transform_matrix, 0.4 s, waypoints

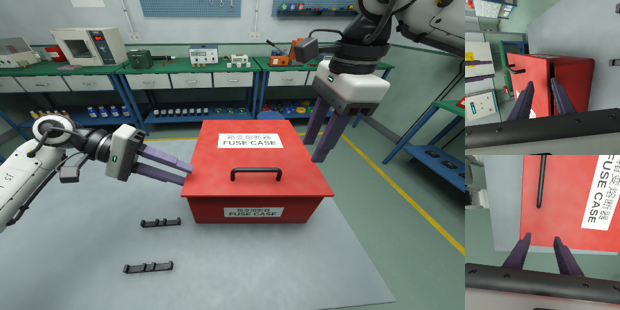R 415 -220 1078, 2 -1 -100, 99 -11 2, 51. L 433 95 997, -6 -85 -53, -8 53 -85, 39. Base. Head -5 42. Camera 154 -7 1308, 74 -7 -67, -9 -100 0
right matrix: 0.114 0.993 0.017 0.415 0.993 -0.114 -0.009 -0.220 -0.007 0.018 -1.000 1.078; gripper: 0.051
left matrix: -0.995 -0.082 -0.058 0.433 0.006 0.528 -0.849 0.095 0.100 -0.845 -0.525 0.997; gripper: 0.039
base: 0.000 0.000 0.000
head: -0.088 0.732

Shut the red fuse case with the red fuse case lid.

right matrix: 0.086 0.996 0.006 0.411 0.996 -0.086 0.001 -0.105 0.002 0.006 -1.000 1.072; gripper: 0.047
left matrix: -0.995 -0.083 -0.061 0.432 0.008 0.525 -0.851 0.095 0.102 -0.847 -0.521 0.997; gripper: 0.038
